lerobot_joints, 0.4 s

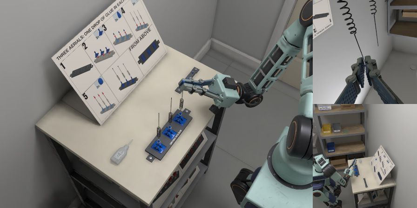R joints 70 71 23 126 70 94 -8, 408 -24 213, 57 66 50, -75 66 -1, 5. Torso joints 389. Base. Camera 111 557 1084, 32 -45 -83, -82 -57 0
{"j1.pos": 69.6, "j2.pos": 70.6, "j3.pos": 23.4, "j4.pos": 126.5, "j5.pos": 70.3, "j6.pos": 94.2, "j7.pos": -7.8, "grip.pos": 3, "t1.pos": 389.0, "forward.pos": 0.0, "left.pos": 0.0, "turn_left.pos": 0.0}

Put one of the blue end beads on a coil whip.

{"j1.pos": 69.4, "j2.pos": 71.7, "j3.pos": 23.3, "j4.pos": 125.7, "j5.pos": 69.9, "j6.pos": 94.4, "j7.pos": -8.2, "grip.pos": 0, "t1.pos": 389.0, "forward.pos": 0.0, "left.pos": -0.1, "turn_left.pos": 0.0}
